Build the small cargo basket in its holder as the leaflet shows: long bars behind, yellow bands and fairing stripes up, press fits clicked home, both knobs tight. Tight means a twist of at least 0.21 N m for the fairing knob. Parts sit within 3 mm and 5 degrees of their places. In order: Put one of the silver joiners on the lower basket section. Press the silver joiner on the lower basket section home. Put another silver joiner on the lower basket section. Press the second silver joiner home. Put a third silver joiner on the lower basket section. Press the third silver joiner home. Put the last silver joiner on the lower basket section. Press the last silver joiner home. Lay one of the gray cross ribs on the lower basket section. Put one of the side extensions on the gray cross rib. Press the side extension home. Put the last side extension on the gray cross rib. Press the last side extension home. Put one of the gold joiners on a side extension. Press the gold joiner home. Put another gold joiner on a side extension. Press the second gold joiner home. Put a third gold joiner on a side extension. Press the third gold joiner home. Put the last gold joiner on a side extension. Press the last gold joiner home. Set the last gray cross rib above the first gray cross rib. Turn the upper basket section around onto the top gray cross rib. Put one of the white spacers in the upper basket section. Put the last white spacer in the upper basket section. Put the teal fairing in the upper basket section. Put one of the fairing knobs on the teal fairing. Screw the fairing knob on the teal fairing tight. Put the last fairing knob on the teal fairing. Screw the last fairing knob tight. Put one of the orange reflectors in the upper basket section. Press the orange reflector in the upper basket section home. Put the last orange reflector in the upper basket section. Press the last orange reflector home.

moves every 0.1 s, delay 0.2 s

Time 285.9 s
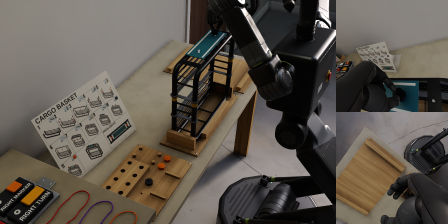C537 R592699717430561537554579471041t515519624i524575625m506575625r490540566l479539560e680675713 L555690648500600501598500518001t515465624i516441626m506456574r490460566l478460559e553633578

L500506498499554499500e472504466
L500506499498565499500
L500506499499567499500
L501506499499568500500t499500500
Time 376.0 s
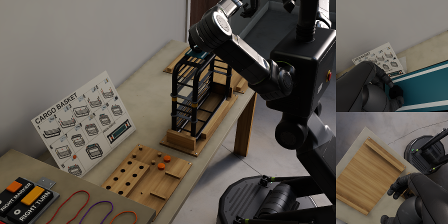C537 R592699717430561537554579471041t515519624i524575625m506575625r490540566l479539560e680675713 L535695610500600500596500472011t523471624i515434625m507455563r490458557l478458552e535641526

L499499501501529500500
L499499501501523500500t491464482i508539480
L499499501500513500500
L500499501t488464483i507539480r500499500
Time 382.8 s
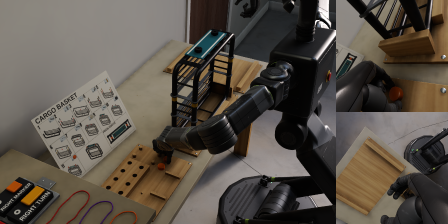C537 R592698717430561537554579471041t515519624i524575625m506575625r490540566l479539560e680675713 L504793557500600500521500402017t515476624i515432625m507456574r490460566l478461560e541698482

Lt500499500i500502500
Lt501494499i501506498m500500498r500500498l501499498
Lt501491498i502509497m500500497r500500497
Lm500500497r500500497l501500497
Lt501490498i501509498m500500497r500500497l500500497
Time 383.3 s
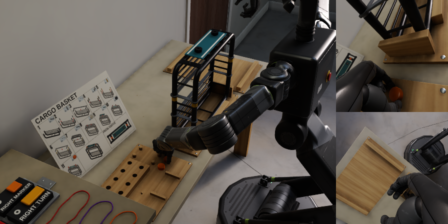C537 R592699717430561537554579471041t515519624i524575625m506575625r490540566l479539560e680675713 L504793557500600500521500402015t515475624i515434625m507456573r490460565l479461559e541698482

Lm500500497r500500497
L500493500m500500497r500500497l500500498
L500483500m500500497r500500497l501499498
L500469501
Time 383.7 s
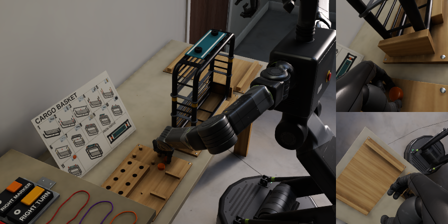C537 R592699717430561537554579471041t515519624i524575625m506575625r490540566l479539560e680675713 L504793557500600500521500402014t515474624i515434625m507456569r490460561l479460555e541698482

L500456501m500500497r500499497l500499498
L500447501500499500500
L501445501500498500500m500500497l500500498
L502443502500498500500
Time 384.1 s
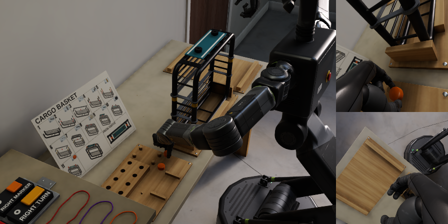C537 R592699717430561537554579471041t515519624i524575625m506575625r490540566l479539560e680675713 L504780557500600500521500402014t515474624i515434625m507456566r490459558l479459553e548696476

L503441503500498499500m500499498r499499499l500499499
L503439504500497499500
L503439504500497499500
L504439504500496500500r500498499
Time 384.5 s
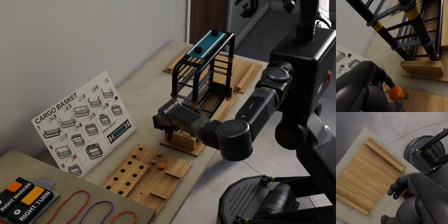C537 R592698717430561537554579471041t515519624i524575625m506575625r490540566l479539560e680675713 L505757558500600500524501403014t515474624i515434625m507456563r490459557l478459551e554696473

L504438505500496500500
L504439505499495500500
L504438506499495499500
L504439505500495499500
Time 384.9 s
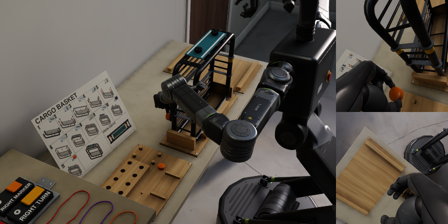C537 R592698717430561537554579471041t515519624i524575625m506575625r490540566l479539560e680675713 L506732560499600501530501405015t515474624i515434625m507455563r490457556l478458551e554695473

L504439505500495499500
L506439508500495500500
L509440515500495500500
Re500501500 L514449525500494500500e474476523
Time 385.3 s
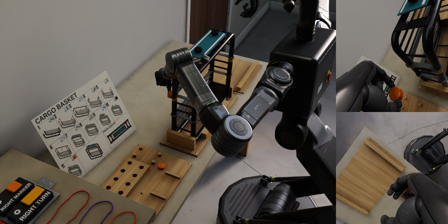C537 R592699717430561537554579471041t515519624i524575625m506575625r490540566l479539560e680675713 L508708561500600500537500407015t515474624i515434625m507455563r490457556l478458551e547692477

L520460537499494500500e473472527
L525474546499494500500e475469530
L528488552500494500500
L528495555500495500500
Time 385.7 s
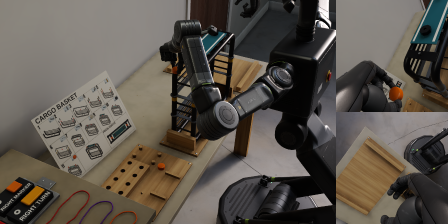C537 R592699717430561537554579471041t515519624i524575625m506575625r490540566l479539560e680676713 L514689572500600500544500410015t515474624i515434625m507455563r490457556l478458551e536681488

L529499555501495500500
L529500555501495499500
L529500555501495500500e484469548
L529499555500495500500
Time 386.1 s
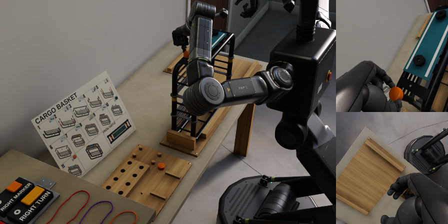C537 R592699717430561537554579471041t515519624i524575625m506575625r490540566l479539560e680675713 L526688594500600500550500414015t515474624i515434625m507455563r490457556l478458551e527671504

L529499554500495500500
L529500554501495500500
L528500553501495500500e501473560
L528500554501495500500e506474561
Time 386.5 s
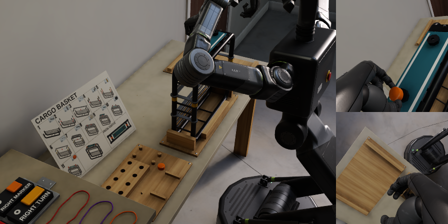C537 R592699717430561537554579471041t515519624i524575625m506575625r490540566l479539560e680676713 L537688616500600499556500417015t515474624i515434625m507455563r490457556l478458551e523658527

L529499553501495500500e511477562
L529500554501495500500e514481563
L529499553501495500500e519483561
L528502551501495500500e522488558
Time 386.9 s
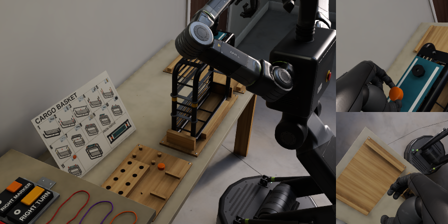C537 R592699717430561537554579471041t515519624i524575625m506575625r490540566l479539560e680676713 L549688637500600500562500421015t515474624i515434625m507455563r490457556l478458551e527649551

L526508548501496500500e522495554
L521514540e518500545
L515518527501499500500
L509515514
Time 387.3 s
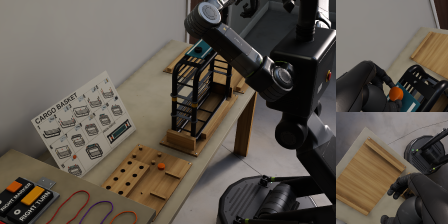C537 R592699717430561537554579471041t515519624i524575625m506575625r490540566l479539560e680675713 L560690658500600500566500425015t515474624i515434625m507455563r490457556l478458551e536646573

L503508505
hold
hold
hold
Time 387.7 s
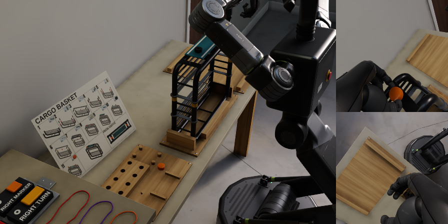C537 R592699717430561537554579471041t515519624i524575625m506575625r490540566l479539560e680675713 L563695664500600500567500426015t515474624i515434625m507455563r490457556l478458551e537647577

hold
hold
L500499497
hold
hold
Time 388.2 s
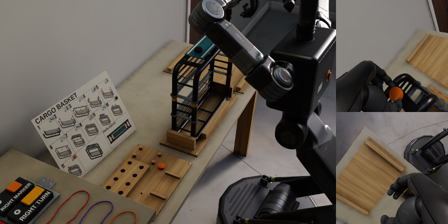C537 R592699717430561537554579471041t515519624i524575625m506575625r490540566l479539560e680675713 L563695664500600500567500426015t515474624i515434625m507455563r490457556l478458551e537647577

hold
L500502499498500499500
L500505499497500499500
L500508499
L500509498
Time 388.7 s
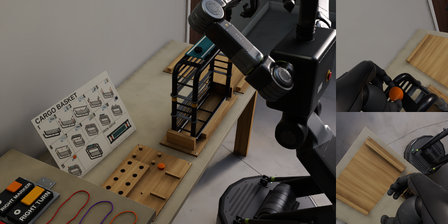C537 R592699717430561537554579471041t515519624i524575625m506575625r490540566l479539560e680675713 L563696664501600499567499426015t515474624i515434625m507455563r490457556l478458551e537648578

L500506498
hold
Lt499491498
hold
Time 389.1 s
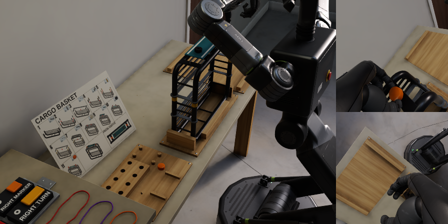C537 R592699717430561537554579471041t515519624i524575625m506575625r490540566l479539560e680675713 L563699664501600498567498426014t516474624i515434625m507455563r490457556l478458551e536649578

hold
Lt500495499i500505499
Lt501500500i500501500
Lt501501500i500499500
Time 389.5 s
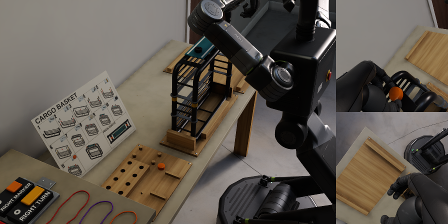C537 R592699717430561537554579471041t515519624i524575625m506575625r490540566l479539560e680675713 L563699664501600498567498426014t515474624i515434625m507455563r490457556l478458551e536649578

Lt500502500i500499500
Lt500502500i500498500
Lt500503500i500497500
Lt500504500i500494500m500501504r500502504l500502502
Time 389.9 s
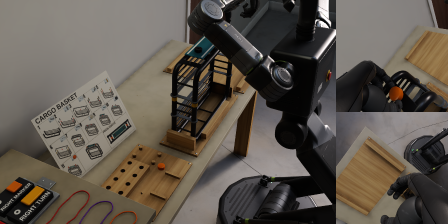C537 R592699717430561537554579471041t515519624i524575625m506575625r490540566l479539560e680675713 L563699664501600498567498426017t516476624i515432626m507455563r490457556l478458551e536649578

Lm500501506r500501503l501503503
Lm499500507r500502507l500501504
Lm499500506r500500504l500500503
L500495499t500501500m500500505r500500504l500500502
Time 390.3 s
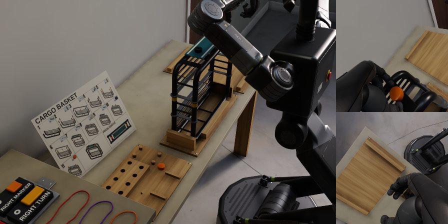C537 R592699717430561537554579471041t515519624i524575625m506575625r490540566l479539560e680675713 L563699663501600498567498426023t515480624i515426626m507456567r490458559l479461553e536649578

L501488498502500501500r500500502l500500502
L497485502m500500502r500500502
L490488509l500500502
L487496513501500500500r500500502
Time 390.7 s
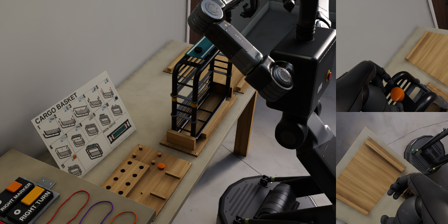C537 R592699717430561537554579471041t515519624i524575625m506575625r490540566l479539560e680675713 L563696664500600499567499425025t515480624i515426626m507456573r490459564l478460557e537648577

L490506510m500500501r500501501l501500502
L495512504r500501501
L499514500l501500501
L500515498
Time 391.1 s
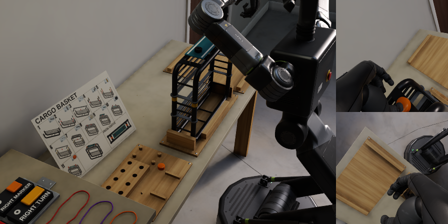C537 R592699717430561537554579471041t515519624i524575625m506575625r490540566l479539560e680675713 L559696668500600500567500425025t515481624i515426626m506456574r490459566l478461559e536650579

hold
L499507499t500500501e502499501
L499496500e505494500
L499490500t500501502
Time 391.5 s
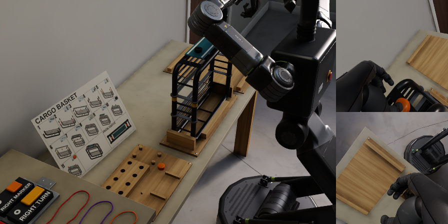C537 R593698716430561537554579471041t515519624i524575625m506575625r490540566l479539560e680675713 L559696668501600500567499426024t515480623i515426626m506456574r490460566l479461559e536650580

L500490499t500501501
hold
L500497497
L500498498
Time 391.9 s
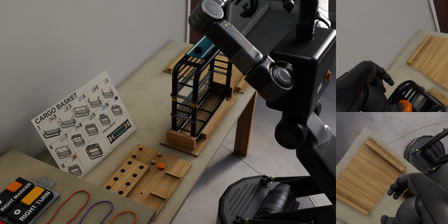C537 R592699717430561537554579471041t515519624i524575625m506575625r490540566l479539560e680675713 L559694669500600500567499425025t515481625i515426626m506456574r490460566l479461559e537649579

L500497498t500501500i500499500
L499490496t500502500i500498500
L496482491500501500500
L488482475500502500500
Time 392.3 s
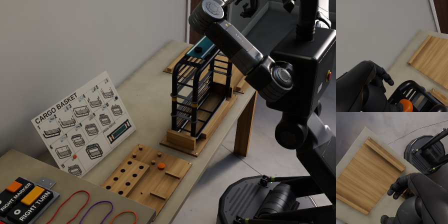C537 R592699717430561537554579471041t515519624i524575625m506575625r490540566l479539560e680675713 L559694668500600500567500426025t515481625i515425626m506456574r490460566l479461559e537649579

L479489458500504500500
L472495446500505500500e475505446
L471499444500506500500e477509442
L472499444500506500500e481512441
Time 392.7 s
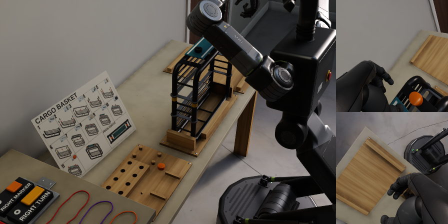C537 R592699717430561537554579471041t515519624i524575625m506575625r490540566l479539560e680675713 L553688657500600500564500423027t515482625i515424626m506456574r490460566l479461559e530649564

L473499445500505500500e484517441
L473499445499505500500e489518442
L472500444499505500500e493521441
L472499444499506500500e497524441
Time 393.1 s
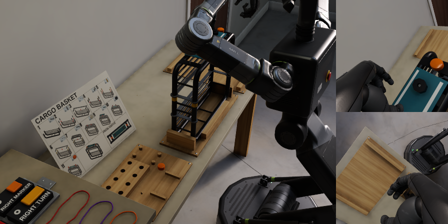C537 R592699717430561537554579471041t515519624i524575625m506575625r490540566l479539560e680676713 L541688636500600501558501419027t515483625i515424626m506456574r490460566l479461559e523655540

L471499444500506500500e502526441
L471500445500506500500e506527444
L471500444499505499500e510527447
L472499445499505499500e514526450
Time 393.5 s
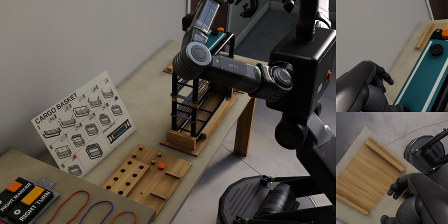C537 R592699717430561537554579471041t515519624i524575625m506575625r490540566l479539560e680676713 L530688614499600501551501414027t515483625i515424626m506456574r490460566l479461559e524665516

L471499444499505500500
L471499445500506500500
L472501445500506500500
L473505446500506500500
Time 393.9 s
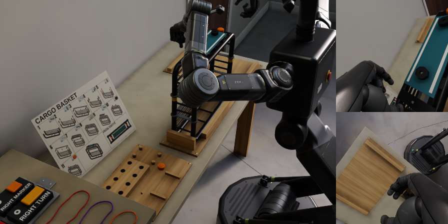C537 R592699717430561537554579471041t515519624i524575625m506575625r490540566l479539560e680676713 L518688592500600500545500411027t515483625i515424626m506456574r490460566l479461559e530676498

L474513447499506500500
L477525453499507500500
L481538461499507500500
L487548470500506500500
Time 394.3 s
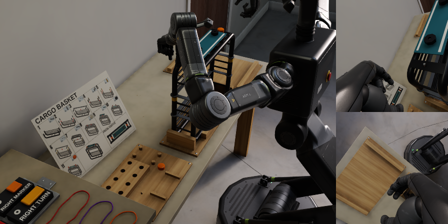C537 R592699717430561537554579471041t515519624i524575625m506575625r490540566l479539560e680676713 L507692571500600501537500407027t515483625i515424626m506456574r490460566l479461559e538686485

L492554478500506501500
L495558483500506501500
L495559485499506500500
L495559485500505500500
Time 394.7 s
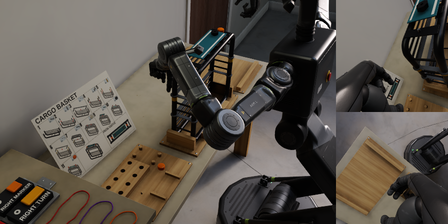C537 R592698717430561537554579471041t515519624i524575625m506575625r490540566l479539560e680676713 L502711560500600501529501404028t515483625i515424626m506456574r490460566l479461559e548693476

L495559486500505500500e515507490
Re502497499 L496559485500505500500e512506493
L496558486500505500500e507504496
L496558486500504501500e504501498
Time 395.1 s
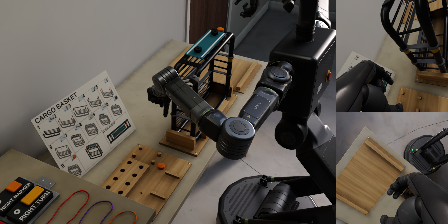C537 R592699717430561537554579471041t515519624i524575625m506575625r490540566l479539560e680676713 L500735554500600500522500402028t515483625i515424626m506456574r490460566l479461559e554696472

L497560487500504500500e500501500
L497553490500503500500e496501502
L497547493500502500500
L498540496500502501500
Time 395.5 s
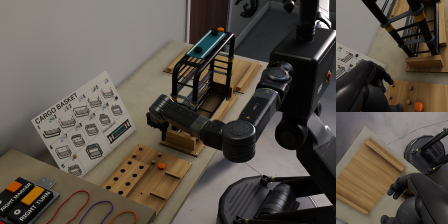C537 R592699716430561537554579471041t515519624i524575625m506575625r490540566l479539560e680675712 L499758548501600500516500401028t515483625i515424626m506456574r490460566l479461559e554696472

L499536496
L500534498500502501500
L500533499
L500531500500501500500
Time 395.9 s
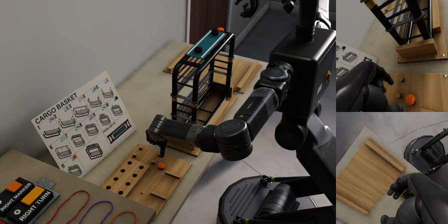C537 R592698717430561537554579471041t515519624i524575625m506575625r490540566l479539560e680675712 L498775546500600500513500401028t515483625i515424626m506456574r490460566l479461559e550696475

L500526500
L500515500
L500505500
hold
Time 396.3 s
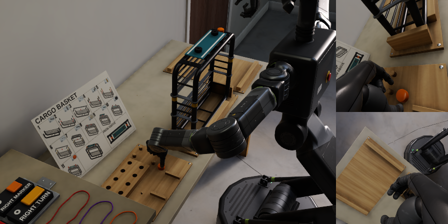C537 R592699717430561537554579471041t515519624i524575625m506575625r490540566l479539560e680675712 L498787546500600500512500401028t515483625i515424626m506456574r490460566l479461559e546697478

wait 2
L500499501
L500499502
L500499503
hold
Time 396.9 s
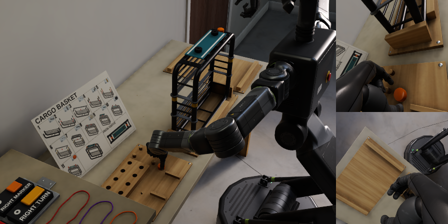C537 R592699717430561537554579471041t515519624i524575625m506575625r490540566l479539560e680675712 L498787546500600500512500401028t515483625i515424626m506456574r490460566l479461559e546697478

hold
hold
L501510500t500493500i500506500
L501520499
L501518499t500493500i500506500
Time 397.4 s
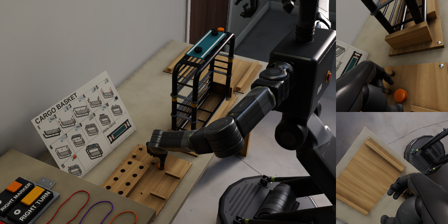C537 R592699717430561537554579471041t515519624i524575625m506575625r490540566l479539560e680675712 L498787547500600500512500401027t515482625i515424626m506456574r490460566l479461559e545698479

Lt500494500i500506500
Lt500494500i500506500
Lt500493500i500506500
Lt500497499i500504499
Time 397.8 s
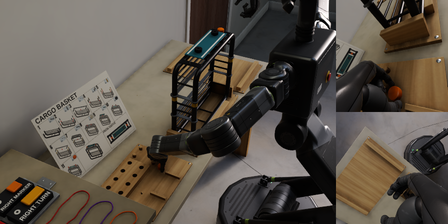C537 R592699717430561537554579471041t515519624i524575625m506575625r490540566l479539560e680675712 L498793546500600500512500401015t515474625i515431626m506456574r490460566l479461559e543698480

Lt501493498i501508498m500500498r500500499l500500499
Lt501489496i502511496m500500497r500500497l500500497
Lt501488497i502510497m500500497
Li501511497m500500497r500500497l501500497
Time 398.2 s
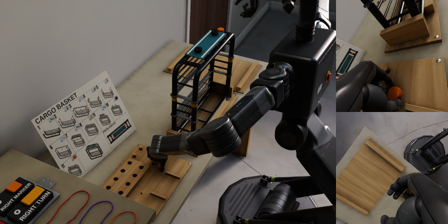C537 R592699717430561537554579471041t515519624i524575625m506575625r490540566l479539560e680675712 L498793546500600500512500401013t515473625i515433626m506456573r490460565l479461559e543698480

L500497500t501488497m500500497r500500497l501499498
L500489500m500500497l501499498
L500478501m500500497r500500497l500500498
L501465501500499500500
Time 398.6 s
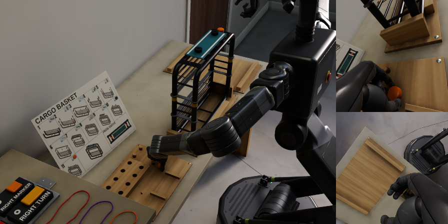C537 R592699717430561537554579471041t515519624i524575625m506575625r490540566l479539560e680675712 L498792546500600500512500401012t515472624i515434625m507456569r490460561l479460555e544698479

L501455501500498500500m500500497r500499497l500500498
L501448502500497500500
L502446503500496500500t500489497m500500497r500499498l500499498
L504444506500496500500
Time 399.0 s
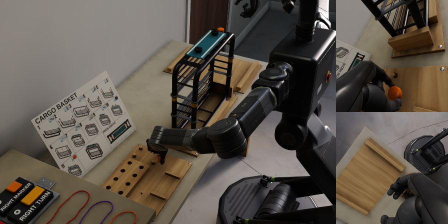C537 R592698717430561537554579471041t515519624i524575625m506575625r490540566l479539560e680675712 L498778547500600500514501401012t515472624i515433625m507456566r490459558l479460553e551696474

L505443508500495499500m500499498r499499499l500499499
L506443510499494499500
L507442511499493499500e505503496
L509442513500493500500r500499499
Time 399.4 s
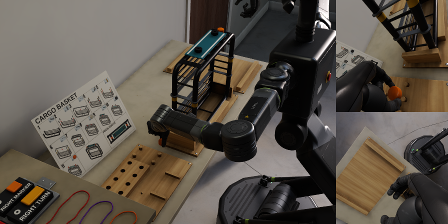C537 R592698717430561537554579471041t515519624i524575625m506575625r490540566l479539560e680675712 L500756549500600501520501402012t515472624i515433625m507456563r490458557l478459551e556695471

L509443514500492500500
L509443514500491500500
L509443514500490499500
L508443514500490499500
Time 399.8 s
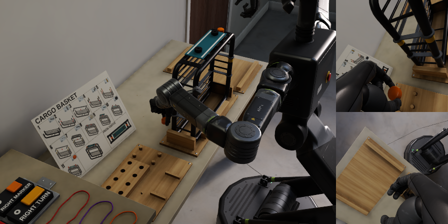C537 R592698717430561537554579471041t515519624i524575625m506575625r490540566l479539560e680675712 L503733554499600500531500405013t515472624i515433625m507455563r490458556l478459551e556695471

L509443514500490499500
L510443516500490500500
L511446519500490500500
L515454528500489500500
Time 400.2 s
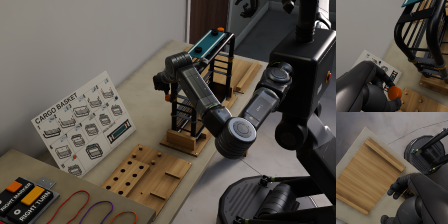C537 R592698717430561537554579471041t515519624i524575625m506575625r490540566l479539560e680675712 L507711559500600500544500410013t515472624i515433625m507455563r490458556l478459551e549693476

L520463537500488499500e467480531
L525478546500489500500e469475533
L526490550500490500500e470475537
L527499552500491500500e471476540
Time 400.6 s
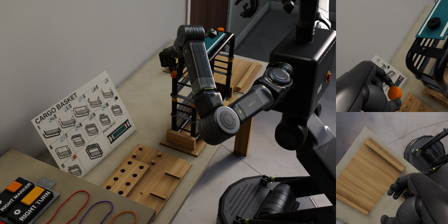C537 R592698717430561537554579471041t515519624i524575625m506575625r490540566l479539560e680675712 L514694570500600500557500418013t515472624i515433625m507455563r490458556l478459551e537686487

L525503548500493499500
L521506538500495500500
L514508526
L507505513501499500500
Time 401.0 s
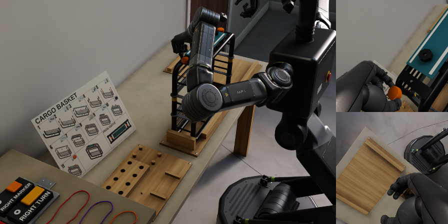C537 R592699717430561537554579471041t515519624i524575625m506575625r490540566l479539560e680675712 L524693590500600500566500424013t515472624i515433625m507455563r490458556l478459551e526677502

hold
hold
hold
hold
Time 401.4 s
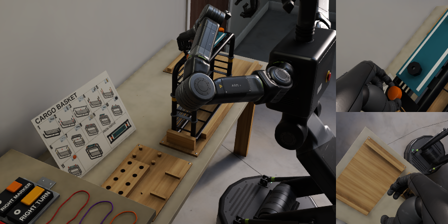C537 R592699717430561537554579471041t515519624i524575625m506575625r490540566l479539560e680675712 L527695595500600500567500426013t515472624i515433625m507455563r490458556l478459551e525676505

hold
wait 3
L501504499
L502508499
L502511499499500501500
